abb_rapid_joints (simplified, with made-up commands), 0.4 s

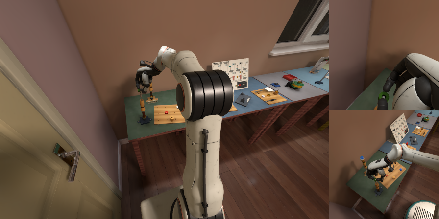R joints 9 18 87 23 61 -49, 712 50 283, -8 36 -93, 98 21 0, 7, tips 24 45 155, 25 85 156, 9 63 94, -14 59 84, -30 58 76. Torso joints 425. Camera 20 128 738, 70 -25 -67, -34 -94 0
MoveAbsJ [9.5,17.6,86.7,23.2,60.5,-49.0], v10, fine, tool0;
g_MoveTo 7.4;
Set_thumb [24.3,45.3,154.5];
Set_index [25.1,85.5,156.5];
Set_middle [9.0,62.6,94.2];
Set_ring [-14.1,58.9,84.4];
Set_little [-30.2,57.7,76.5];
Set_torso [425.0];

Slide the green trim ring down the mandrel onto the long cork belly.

MoveAbsJ [9.4,19.1,91.0,28.0,55.3,-52.4], v150, fine, tool0;
g_MoveTo 0.0;
Set_thumb [24.4,48.6,153.1];
Set_index [25.3,82.5,155.0];
Set_middle [9.1,62.6,94.0];
Set_ring [-14.3,59.3,83.8];
Set_little [-29.8,57.8,76.2];
